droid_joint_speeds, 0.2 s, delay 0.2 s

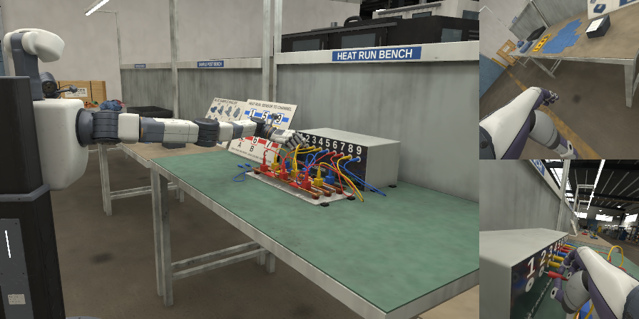R joints 71 67 -66 31 8 -84 123, 380 -925 924, -5 -68 -73, -77 -44 47, 1, tips 19 35 106, 19 57 108, 7 45 65, -10 42 58, -21 40 53. L joints 89 36 -65 105 61 -97 60, 582 128 1003, 0 0 -100, -100 0 0, 96, tips 15 12 123, 21 -106 124, 4 -106 125, -13 -107 122, -28 -104 102. Torso joints 568. Base. Camera -1149 -610 1252, 97 -3 -23, -3 -100 0

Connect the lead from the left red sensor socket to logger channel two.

[0.09, -0.11, -0.01, -0.24, -0.06, 0.12, -0.04, 1.00, 0.000, 0.000, 0.000, 0.000, 0.000, 0.000, 0.000, 0.000, 0.000, 0.000, 0.000, 0.000, 0.000, 0.000, 0.000, 0.00, 0.00, 0.00, 0.00, 0.00, 0.00, 0.00, 0.00, 0.000, 0.000, 0.000, 0.000, 0.000, 0.000, 0.000, 0.000, 0.000, 0.000, 0.000, 0.000, 0.000, 0.000, 0.000, 0.000, 0.000, 0.000, 0.00]
